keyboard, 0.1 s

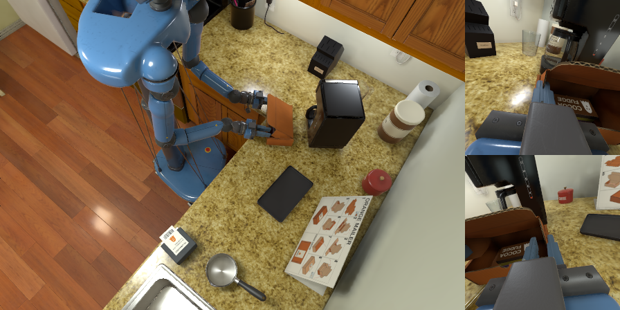R 211 1349 801, 98 16 -9, -10 3 -99, 22. L 258 1352 998, 99 15 -4, -4 -3 -100, 2. Base. Camera 1458, 2 90 44, 100 -2 0

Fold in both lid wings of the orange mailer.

R> a8 r4 s1 k3 q1 j1 L> x2
